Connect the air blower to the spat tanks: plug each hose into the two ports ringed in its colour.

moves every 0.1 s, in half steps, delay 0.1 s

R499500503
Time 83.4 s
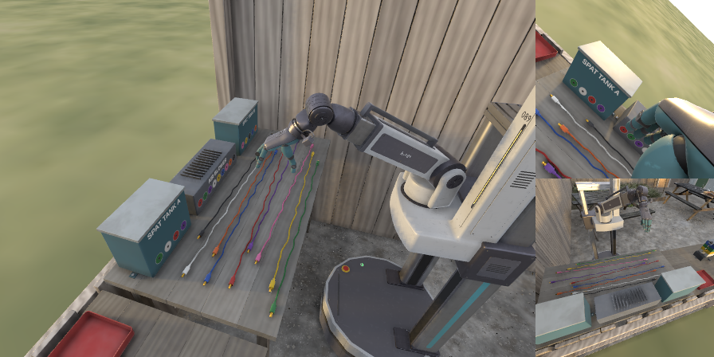C538 R508623431500600500402500521093t515490622i521603619m504605623r487605619l472601598e557585433

Rm500499500
Ri498500500m500485501r500493502l500498501
Ri496500500m500461494r500464501l501481507
Ri495500500m501443477r501442485l504457503
Rm502451466r503441464l509441481
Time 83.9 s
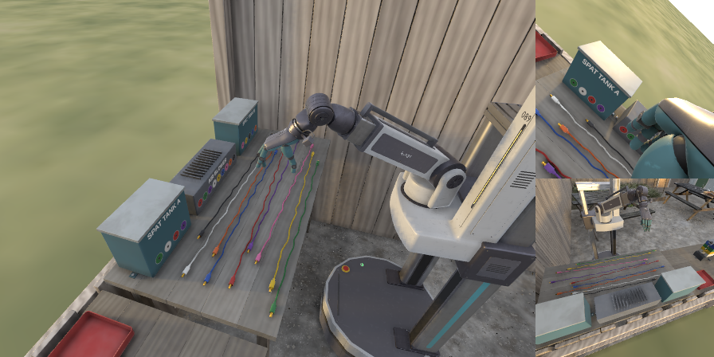C538 R508623431500600500402500521085t515490622i518603619m504576621r487581622l472589604e557585433

Rm502472471r504464462l509453467
Rm501490485r503486473
Rm501497494r501498490l503494489
Rm500499498r500499495l502499498
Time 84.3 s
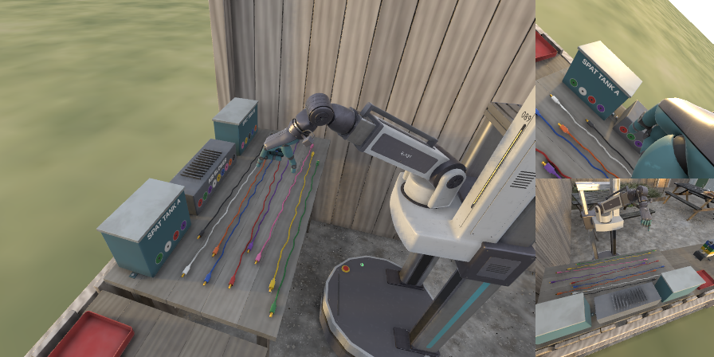C538 R508623431500600500402500521065t515490622i516603619m506537588r491532582l481533575e557585433

Rr500499497l501499498 B505498500
Rl501500496 B517493500
B532486500
Rl501500499 B542481500
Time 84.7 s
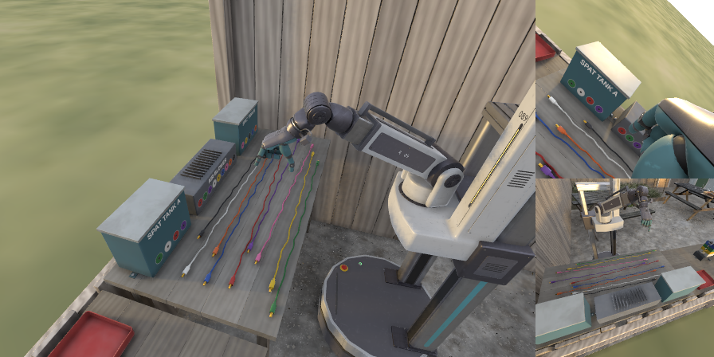C538 R505623433500600500402500521065t515490622i516603619m506536587r491532578l481532571e555585435

B544481500
B538484500
B524490500
hold
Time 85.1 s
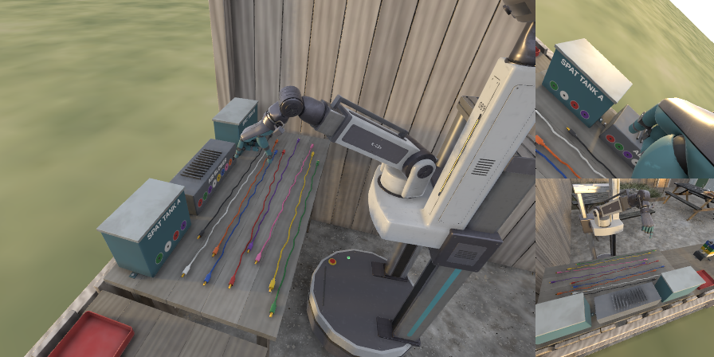C538 R488623445501600500402501521065t515490622i516603619m506536587r491532578l482532571e539585446

hold
hold
hold
hold
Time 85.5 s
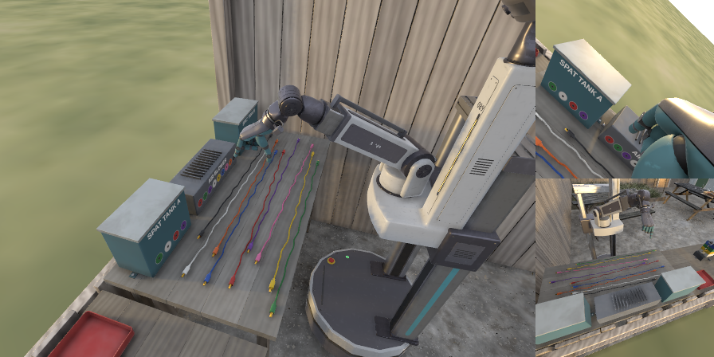C538 R489623445500600500402500521065t515490622i516603619m506536587r491532578l482532571e537585447

R488502499t500503500i500498501
R480510494497500499500t500507500i499495502
R471536490491500500500t500509500i499492502
R464564490487502502500t500510500i500490502
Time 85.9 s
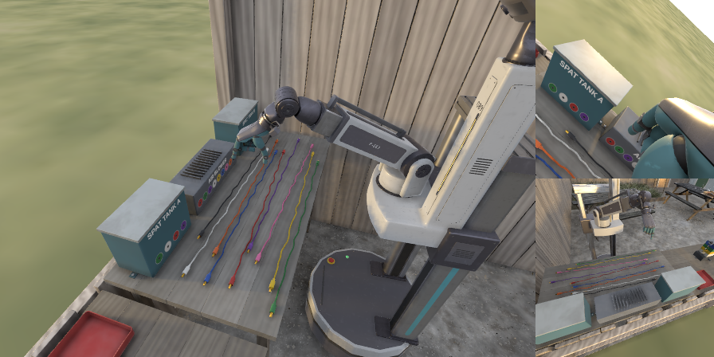C538 R486625444501600499402501521058t515495622i515600620m506536587r491532578l482532571e535585446

R458588487483502501500t500509498i500491499
R457600485479502501500t500511490i500492494
R457608483477502502500t500511487i500491489
R456608486475502503500t501509488i501491486
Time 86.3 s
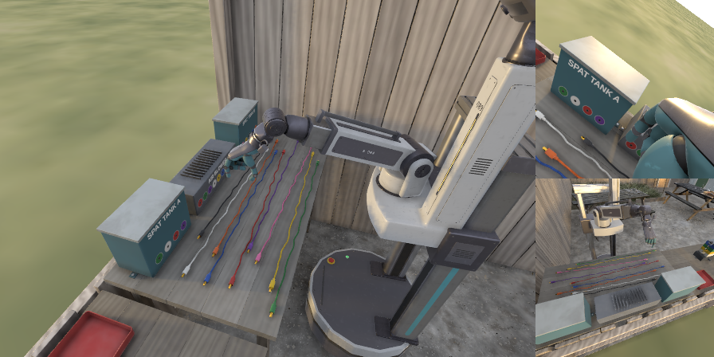C538 R478643440500599486403503522038t515509616i515587617m506536587r491532578l482532571e529599448

R456608486475502503500t501508492i501490490
R455608484475504503500t501509495i501490495
R457608483477504502500t501510497i501490499
R455608484479502503500t500505499i500497499m500500499
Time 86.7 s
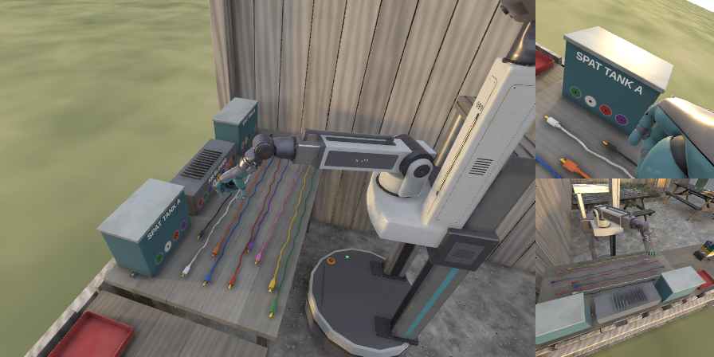C538 R468665435498595470403506523020t517520605i517574606m506536587r491532578l482532571e522618450

R455608484483502501500t501512496i502489495m500499497r500499497l501500497
R455608484487502502500t500500499i500497499m500501500r500499500l501500500
R457608483492502502500t501501500i500499501m500501501
R458606482t501504499i501494499m500500499r500500499l501500500
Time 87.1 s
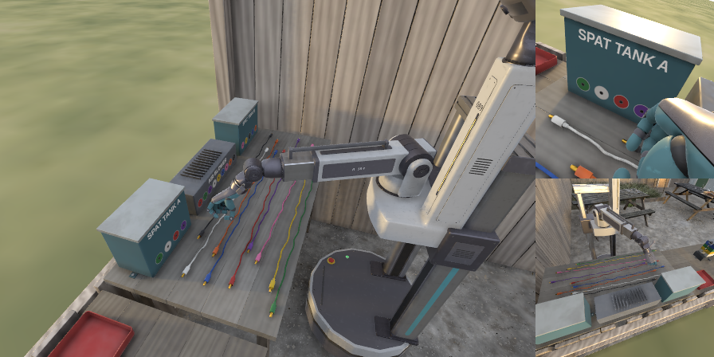C538 R459688431497591459403508523009t517528603i518567604m506536586r492531578l482532570e514638451

R463596482t500499500i500501501m500500501r500501500l500501501
R470580483t500498500
R482560484
R490542487t500499501
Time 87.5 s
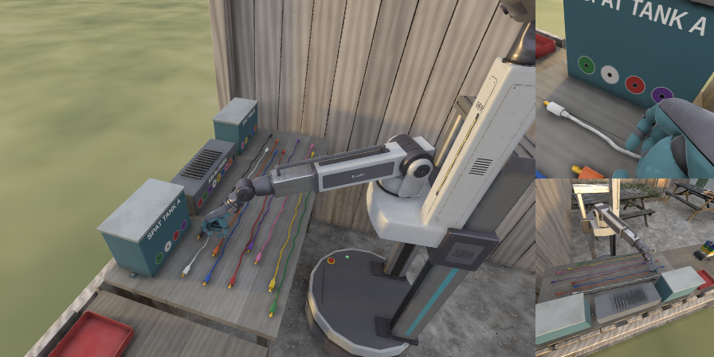C538 R452707427497591458403508523010t518527603i518568605m506536587r492532578l482532571e506655448

R495524494
hold
hold
hold
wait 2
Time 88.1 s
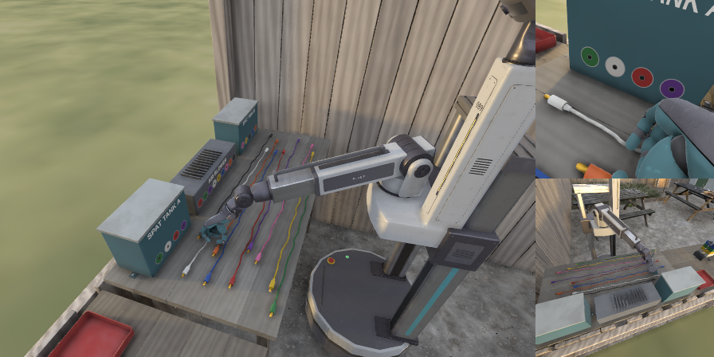C538 R451711425497591459403507524011t518527604i518568605m506536587r492532578l482533571e504660446

R499498503
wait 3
R506504490498500492500
R515510480497500484500
R515524480495500480500
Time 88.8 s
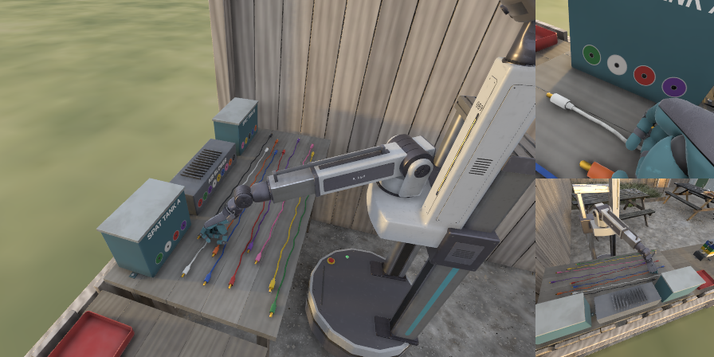C538 R452711424500591458403511524011t518527604i518568605m506536587r492532578l482533571e504660446

R509534487496500482500
R504532494
R502522499
R501510502
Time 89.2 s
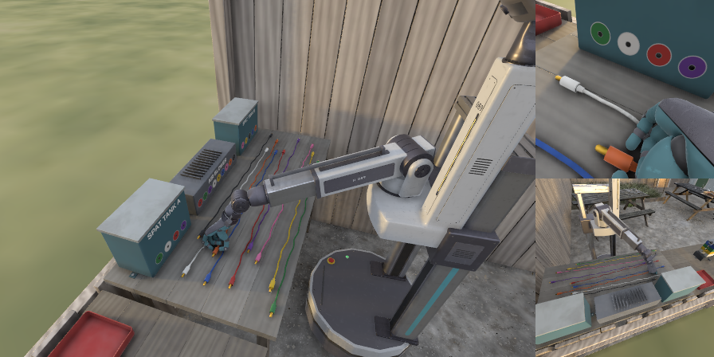C538 R454717421509589456405521523011t518527604i518568605m506536587r492532578l482533571e501663443

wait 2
Rt500504500i500498501
R501506502t500505500i500497501
Ri500497501
Rt500503500i500497501
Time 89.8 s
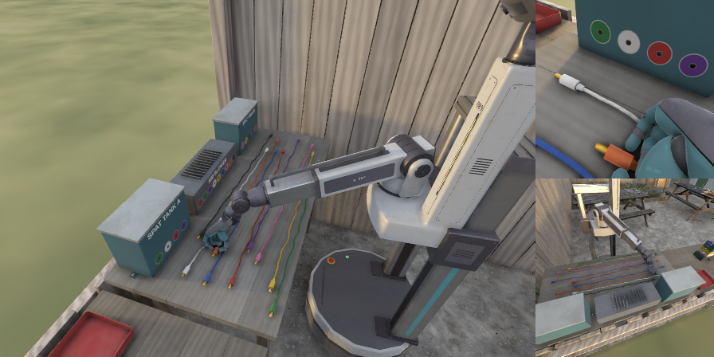C538 R454718421508590456405520523006t518530604i519565604m506536587r492532578l482533571e501664443

Ri500497501
Rt500502499i500496500
Rt500502498i500497499r500499499l501500500
Rt501513492i502488493m500499496r500499496l501499497
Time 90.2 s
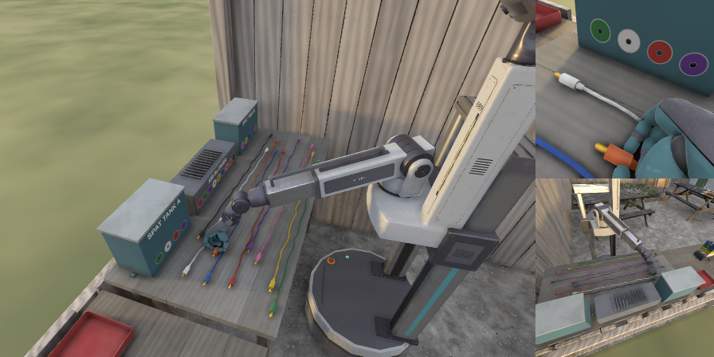C538 R454718421509590456405520523001t518532604i519560604m506536587r492532578l482533571e501664443

Rt503522486i505481486m500498496l501499496
Rt503522486i505480485m500498496r500499496l502499496
R499492503t502520488i504482488m500498496r500499496l502500496
R499478503t502517491i503487493m500498496r500499496l502500496
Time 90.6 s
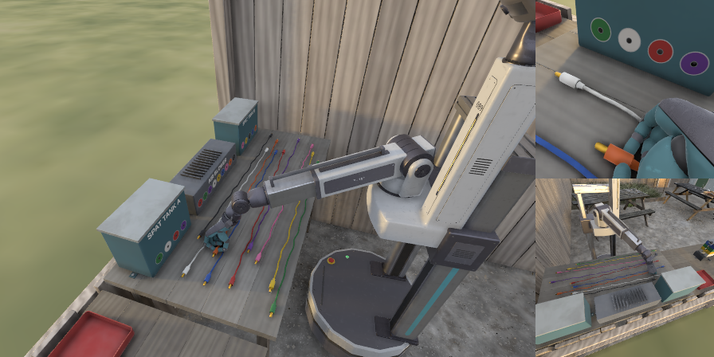C538 R454719421509590456405521523000t518534604i519558602m506535583r492531575l482531567e501664443

R498456505t501513492i502491495m500499496r500499496l501499496
R501436511m500499496r500499496l501499496
R502416519m500499496r500499496l500499496
R502396528i501489494m500499496r500499496
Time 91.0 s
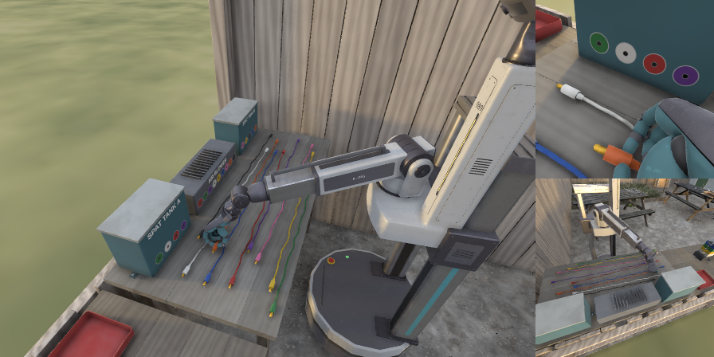C538 R454710422509590456405521523000t517535605i521559603m506533578r492530571l484530561e502657444

R503380539t503515490i501486492m501499496r500499496l500500498
R504374545t503518487i499485489m501500496r500500496
R507378552499504498500t504520485i498483488r500500496l500501499
R508386565499508498500t505523483i504481486m500500497
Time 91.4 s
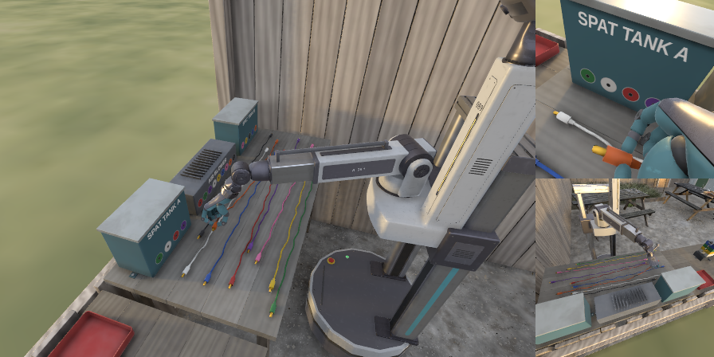C538 R455686429508590456405520524000t517535605i520558603m507532573r492528566l483530558e503637450

R510400582500516500500t505525480i505479483m500500498r500500497
R515416601500526500500t505526479l501500500
R518440618500536500500
R518466627500542500500
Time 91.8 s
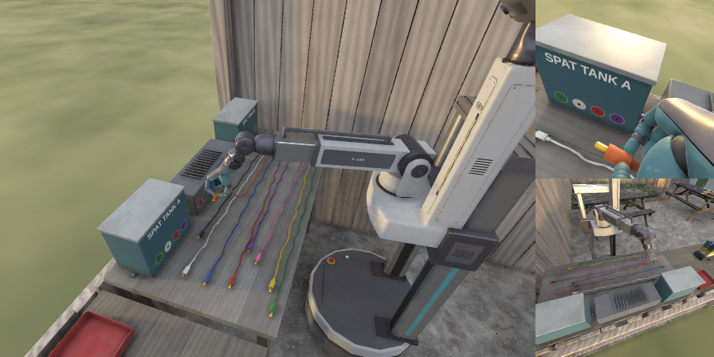C538 R457667442505590456407521532000t518535605i519558603m507532570r492529564l483531557e507619461

R519486633503544501500
R520498635503546501500
R520502636503548501500
R519502633502548499500
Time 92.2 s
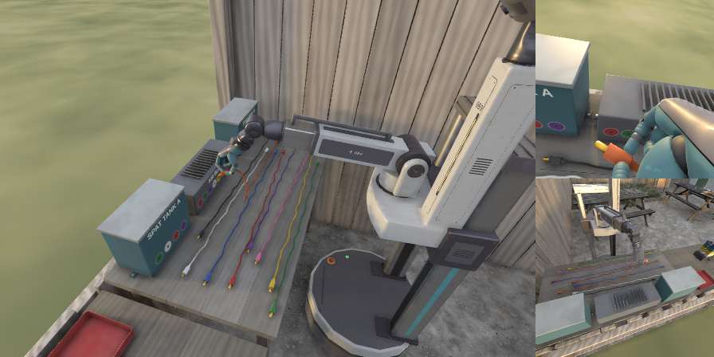C538 R462660472489590457423520561000t519535605i519558603m507532570r492528564l483531556e515616476

R520502635502550499500
R519502633504550500500
R520508635504550500500
R519516633504550498500
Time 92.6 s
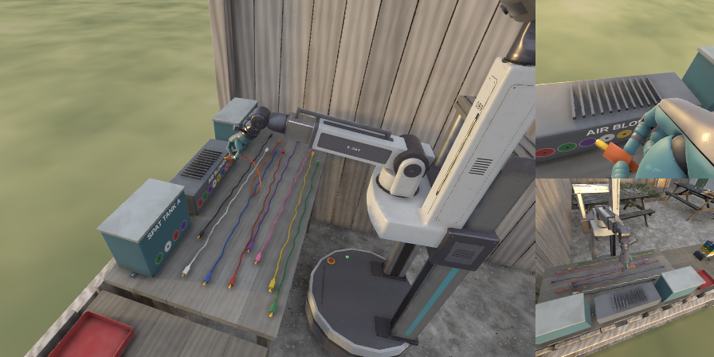C538 R466660499475590464449519584000t520536605i519558603m507532570r492528564l483531556e519616490

R518532627502550499500
R516552618502550499500t502525478
R514578604504548498500
R512598587504546498500
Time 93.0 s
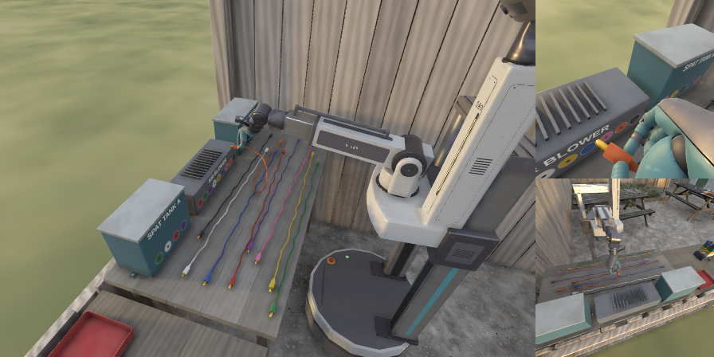C538 R469666526465590476481519596000t520536605i519558603m507532570r492528564l483531556e518620503

R507614572504544498500
R503622558504542498500
R495618546502536499500
R489608538502530499500
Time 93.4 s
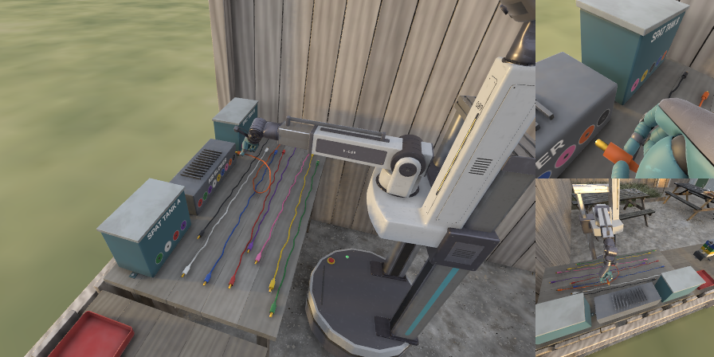C538 R471687542460591489512517598000t520536605i519558603m507532570r492528564l483531556e514638510

R485584529501520497500
R483562521
R485536511500504500500
R494516505t501523479i505480485
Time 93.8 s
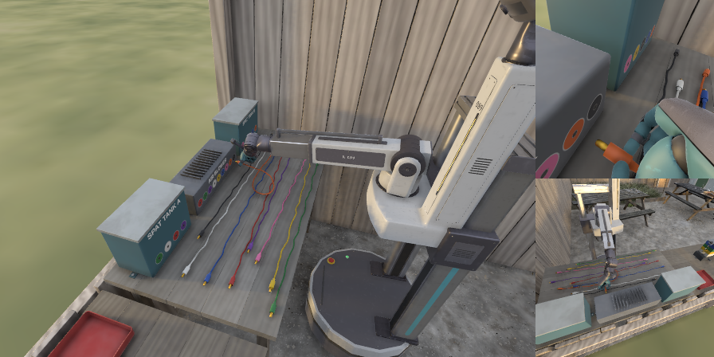C538 R469706548459591495527517595000t519536605i519558603m507532570r492528564l483531556e507654513

R498504501t501520483i504483489m500500499r499500498l500500499
Rt500515487i503487493m500499498r500500497
Rt499512490i502490495m500500499r500500498
Ri502489494l501500501
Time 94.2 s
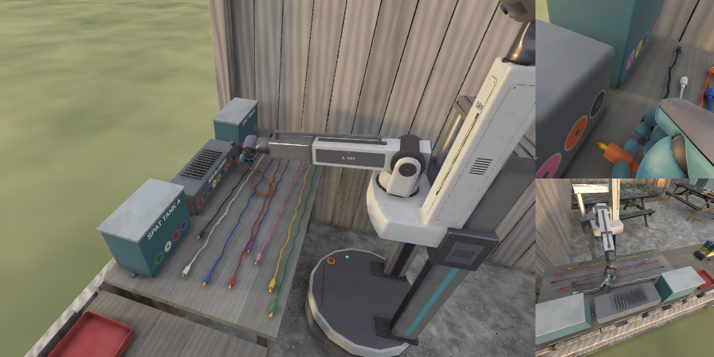C538 R468708549459591496528517595000t519536605i519559604m507532569r492528563l483531555e506656514

Ri503488492r499500500
hold
hold
hold
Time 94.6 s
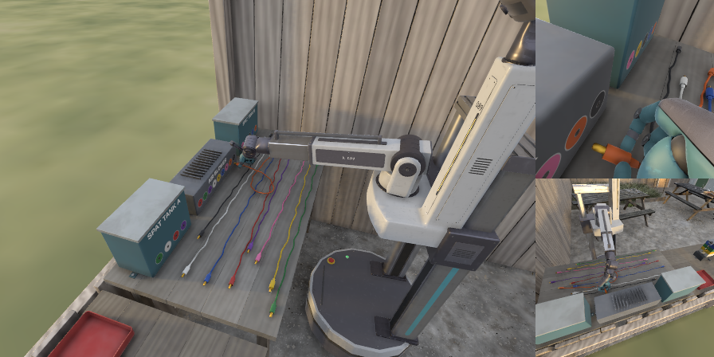C538 R468708549459591496528517595000t518536604i523560605m507532569r492528563l483531555e506656514

Rt503512491i495490495m500500501r500501500l501500502
hold
hold
hold
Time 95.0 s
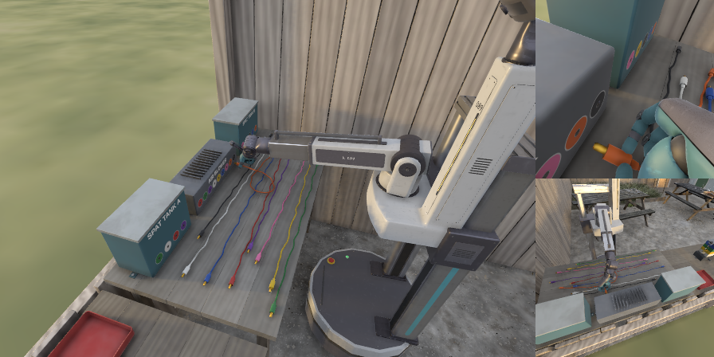C538 R468708549459591496528517595000t516536605i519559604m507532569r492529564l483531556e506656514

hold
hold
R498500501
R494500501499498498500
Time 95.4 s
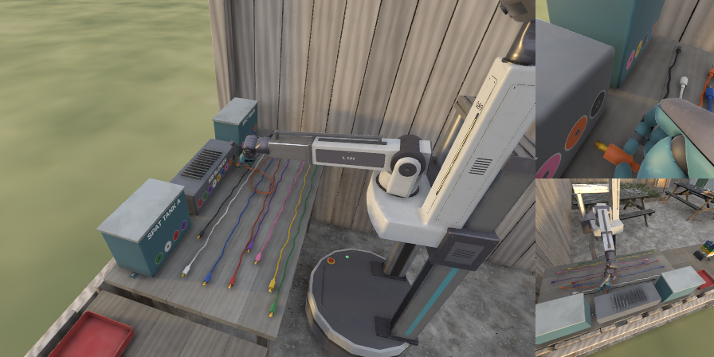C538 R468708549459591496528517595000t517536605i519559604m507532570r492529564l483531556e506656514

R490500502
R489500505501498497500
R488498508501498497500
R487498506498498496500
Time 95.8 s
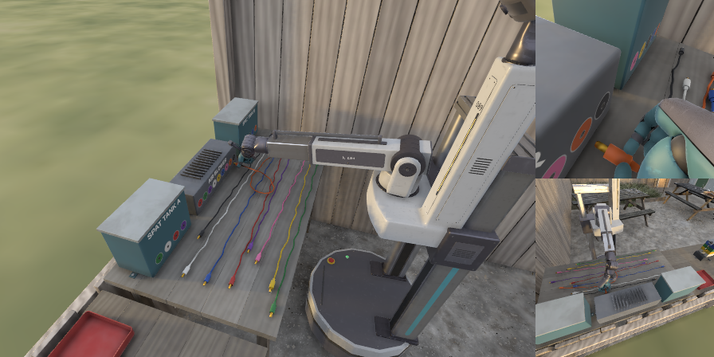C538 R466708549461592496527516595000t517536605i519559604m507532570r492529564l483531556e504655514

R489500505498498496500t503512490
R489500505
R489500505
R489500505
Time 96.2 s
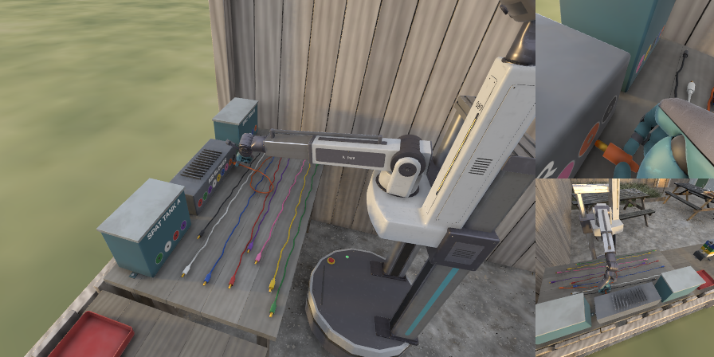C538 R464707550462592494526516595000t518536605i519559604m507532570r492529564l483531556e501655516

R491500504
R491500504
R488500503
R486500504
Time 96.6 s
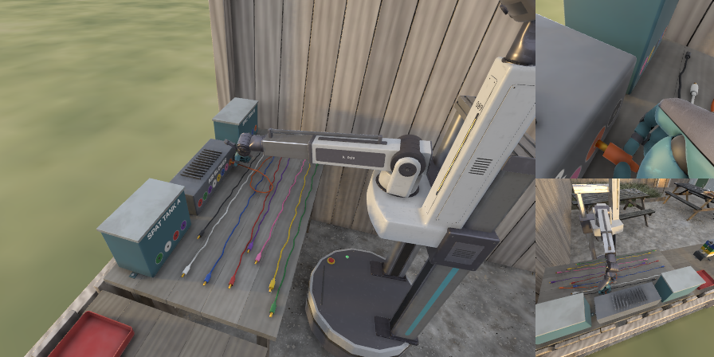C538 R462707551462592494526516595000t518536605i519559604m507532570r492529564l483531556e499655517

R491500504
R493500503t502515488i503487492
Rt502517486i503485490
Rt503520484i504483488
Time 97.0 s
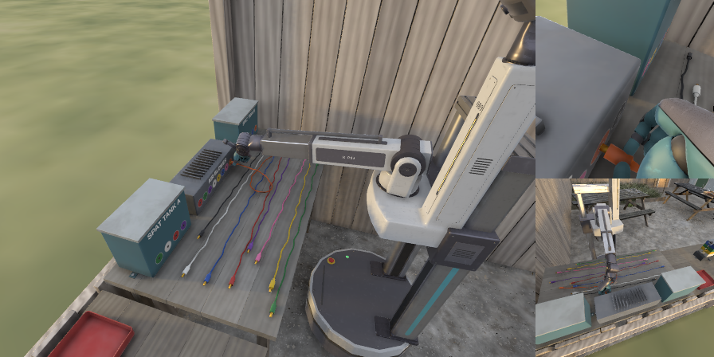C538 R461707552462592494526516595000t518536605i519559604m507532570r492529564l483531556e498655517

Rt503522482i505481486
R494500501t503525478i505478483
R485500501499500498500
R477498502
